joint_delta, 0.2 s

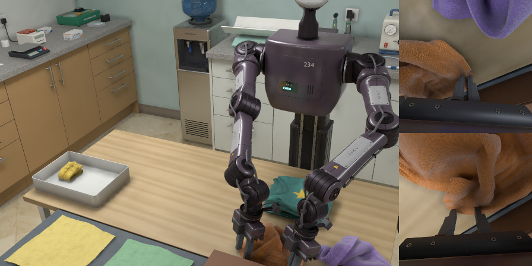R joints 70 -17 -40 7 -46 -61 111, 660 3 18, 16 -12 -98, 58 81 0, 36. L joints 75 22 -89 48 -61 -4 77, 670 162 17, 23 -17 -96, 60 80 0, 4. Torso joints 753. Base. Camera 1593 408 985, -76 -44 -47, -47 88 -5

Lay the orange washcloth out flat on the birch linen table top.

R500500500501502501498500 L498498499496501501499501 B500500500
